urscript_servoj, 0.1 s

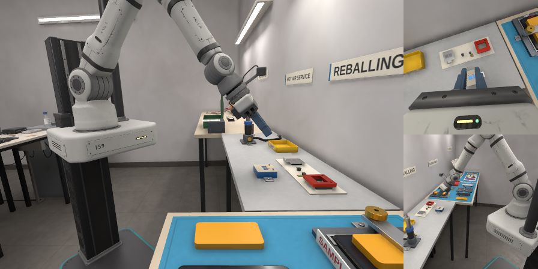R joints -23 33 115 -47 -7 -135, 615 261 941, 52 32 -79, 47 -88 -6, 19. Torso joints 525. Camera 846 -276 1056, -66 72 -21, 75 67 -3
servoj([-0.4059, 0.5748, 2.0043, -0.8189, -0.1285, -2.3548])
rq_move(211)
set_torso([0.525])

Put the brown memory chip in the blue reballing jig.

servoj([-0.4107, 0.6698, 1.9343, -0.7460, -0.2261, -2.5519])
